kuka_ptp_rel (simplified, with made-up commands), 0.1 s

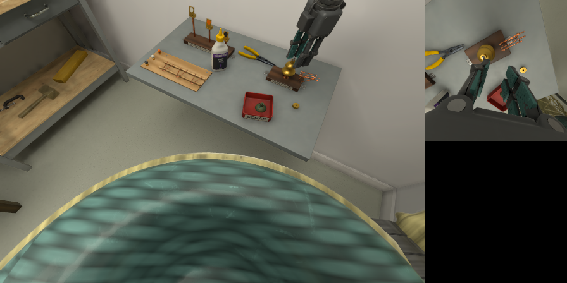R joints 143 45 40 118 -61 -69 -59, 637 -232 134, 1 1 -100, -94 -35 -1, 36. Torso joints 408. Base. Camera 113 4 506, 46 4 -89, 8 -100 0

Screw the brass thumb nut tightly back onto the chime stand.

PTP_REL {A1 0.16, A2 1.06, A3 -0.03, A4 1.25, A5 -0.53, A6 -0.33, A7 -3.22}
